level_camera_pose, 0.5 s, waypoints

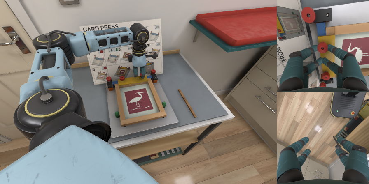R 429 381 -117, -1 100 0, -78 0 63, 70, tips 19 -43 131, 19 43 131, -19 43 131, -19 -43 131. L 1 453 501, -1 100 0, 12 0 -99, 18, tips 20 16 130, 19 -18 131, -19 -5 127, -19 4 127. Base. Head 46 50. Camera 534, 0 77 64, 100 0 0
R607595221499600500422500563070t500500500i500500500m500500500r500500500 L500613375499600500512500401018t500500500i500500500m500500500r500500500 B500500500 E500500

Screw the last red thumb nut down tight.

R607595221499600500422499563070 L500608373499600500511500401036t500511500i500489500m500485503r500516503
